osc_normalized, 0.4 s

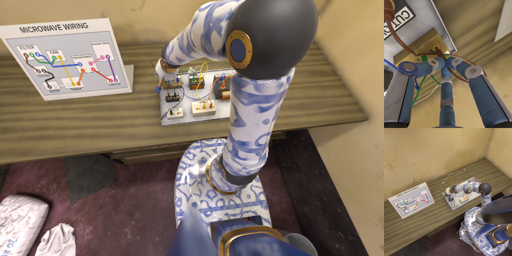R 514 212 927, 51 23 -83, 69 47 55, 1, tips 0 -14 145, 6 0 149, -5 0 148. Base. Head -7 66. Camera -1 144 1455, 41 -5 -91, -12 -99 0

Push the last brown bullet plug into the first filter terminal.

[0.000, 0.000, -0.027, 0.000, 0.000, 0.000, 0.94, 0.000, 0.000, 0.000, 0.000, 0.000, 0.000, 0.000, 0.000, 0.000, 0.000, 0.000, 0.000, 0.000, 0.000]
